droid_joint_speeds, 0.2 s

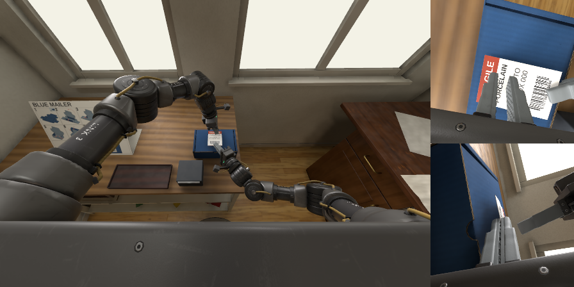R joints 28 22 -88 93 44 -18 -53, 530 -5 896, 84 53 -13, 16 -1 99, 0. L joints 82 -3 -105 49 -63 12 55, 612 -7 918, -1 -24 -97, -100 1 1, 13. Torso joints 835. Base. Head 0 56. Camera 121 -2 1519, 56 0 -83, 0 -100 0

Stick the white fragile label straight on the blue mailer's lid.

[0.00, 0.01, 0.00, 0.01, 0.00, 0.01, 0.01, 1.00, -0.14, -0.10, -0.09, -0.23, 0.11, 0.02, -0.11, 0.88, 0.000, 0.000, 0.000, 0.00, 0.00, 0.00]
